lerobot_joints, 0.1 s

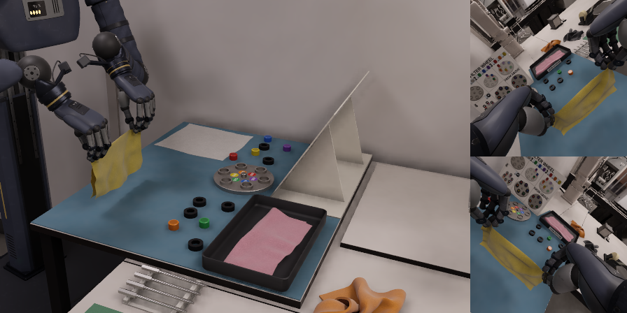R joints 34 54 -50 117 46 -59 32, 485 -179 165, -4 10 -99, 91 41 0, 0, tips 15 41 122, 21 54 124, 4 56 124, -13 52 121, -27 54 109. L joints 20 6 -49 117 -7 -99 53, 445 -8 165, 0 -8 -100, -100 -5 0, 0, tips 15 -43 122, 21 -57 125, 4 -56 124, -13 -52 122, -28 -54 109. Torso joints 770. Base. Camera 1384 -927 670, -51 75 -41, 82 57 2
{"right_j1.pos": 33.5, "right_j2.pos": 53.9, "right_j3.pos": -50.1, "right_j4.pos": 117.2, "right_j5.pos": 46.3, "right_j6.pos": -59.3, "right_j7.pos": 31.6, "right_grip.pos": 0, "right_thumb_x.pos": 15.1, "right_thumb_y.pos": 40.6, "right_thumb_z.pos": 122.4, "right_index_x.pos": 20.9, "right_index_y.pos": 54.1, "right_index_z.pos": 124.5, "right_middle_x.pos": 4.0, "right_middle_y.pos": 55.5, "right_middle_z.pos": 124.4, "right_ring_x.pos": -12.6, "right_ring_y.pos": 51.8, "right_ring_z.pos": 121.4, "right_little_x.pos": -27.0, "right_little_y.pos": 54.0, "right_little_z.pos": 109.1, "left_j1.pos": 20.4, "left_j2.pos": 6.4, "left_j3.pos": -49.4, "left_j4.pos": 116.5, "left_j5.pos": -7.5, "left_j6.pos": -99.1, "left_j7.pos": 53.1, "left_grip.pos": 0, "left_thumb_x.pos": 15.0, "left_thumb_y.pos": -42.7, "left_thumb_z.pos": 122.5, "left_index_x.pos": 20.7, "left_index_y.pos": -56.9, "left_index_z.pos": 124.7, "left_middle_x.pos": 3.9, "left_middle_y.pos": -56.3, "left_middle_z.pos": 124.5, "left_ring_x.pos": -12.6, "left_ring_y.pos": -51.9, "left_ring_z.pos": 121.9, "left_little_x.pos": -27.8, "left_little_y.pos": -54.4, "left_little_z.pos": 109.5, "t1.pos": 769.8, "forward.pos": 0.0, "left.pos": 0.0, "turn_left.pos": 0.0}

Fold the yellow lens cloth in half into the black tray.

{"right_j1.pos": 33.8, "right_j2.pos": 53.7, "right_j3.pos": -50.1, "right_j4.pos": 117.0, "right_j5.pos": 46.4, "right_j6.pos": -59.5, "right_j7.pos": 31.5, "right_grip.pos": 0, "right_thumb_x.pos": 15.6, "right_thumb_y.pos": 45.1, "right_thumb_z.pos": 120.9, "right_index_x.pos": 20.5, "right_index_y.pos": 49.4, "right_index_z.pos": 122.8, "right_middle_x.pos": 4.0, "right_middle_y.pos": 54.8, "right_middle_z.pos": 123.8, "right_ring_x.pos": -12.6, "right_ring_y.pos": 51.7, "right_ring_z.pos": 121.4, "right_little_x.pos": -27.1, "right_little_y.pos": 53.9, "right_little_z.pos": 109.1, "left_j1.pos": 20.5, "left_j2.pos": 6.5, "left_j3.pos": -49.2, "left_j4.pos": 116.3, "left_j5.pos": -7.3, "left_j6.pos": -99.0, "left_j7.pos": 53.0, "left_grip.pos": 0, "left_thumb_x.pos": 16.2, "left_thumb_y.pos": -47.8, "left_thumb_z.pos": 120.8, "left_index_x.pos": 20.4, "left_index_y.pos": -51.8, "left_index_z.pos": 122.9, "left_middle_x.pos": 4.1, "left_middle_y.pos": -54.7, "left_middle_z.pos": 123.7, "left_ring_x.pos": -12.6, "left_ring_y.pos": -51.8, "left_ring_z.pos": 121.9, "left_little_x.pos": -27.7, "left_little_y.pos": -54.8, "left_little_z.pos": 109.5, "t1.pos": 769.8, "forward.pos": 0.0, "left.pos": 0.0, "turn_left.pos": 0.0}
